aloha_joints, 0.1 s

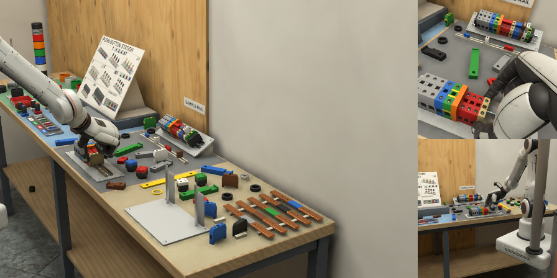R joints 31 1 135 67 30 -72, 537 -121 824, 15 38 -91, 92 -38 -1, 26, tips 21 33 176, 21 98 177, 9 64 89, -14 61 79, -31 59 73. Torso joints 379. Base. Camera -709 -1437 1532, 77 53 -34, 57 -82 0
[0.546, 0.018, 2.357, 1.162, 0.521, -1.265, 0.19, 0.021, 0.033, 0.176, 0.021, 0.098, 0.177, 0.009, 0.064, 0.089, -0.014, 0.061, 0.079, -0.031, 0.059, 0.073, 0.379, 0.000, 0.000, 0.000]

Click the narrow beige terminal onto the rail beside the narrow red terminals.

[0.542, 0.015, 2.359, 1.158, 0.513, -1.257, 0.08, 0.022, 0.040, 0.174, 0.023, 0.091, 0.176, 0.009, 0.063, 0.089, -0.014, 0.060, 0.079, -0.030, 0.059, 0.073, 0.379, 0.000, 0.000, 0.000]
